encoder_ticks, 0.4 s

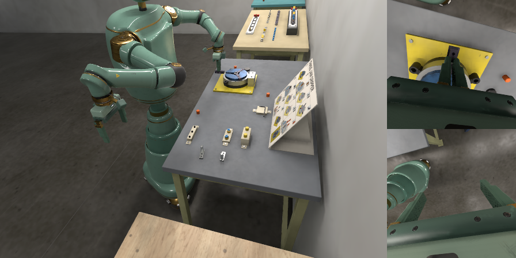R joints 83 17 78 118 39 139 -7, 162 -579 274, 0 0 -100, 0 -100 0, 110. L joints 56 70 -75 127 97 -98 -94, 332 303 101, 0 0 -100, 0 100 0, 5. Torso joints 419. Base. Camera 705 -1123 805, -30 71 -63, 94 32 -10
2991,2244,2931,3389,2488,3633,1969,110,2685,2843,1198,3489,3156,938,981,5,419,0,0,2048

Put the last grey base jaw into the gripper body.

2991,2244,2931,3389,2488,3633,1969,110,2679,2839,1196,3486,3146,944,981,0,419,0,0,2048
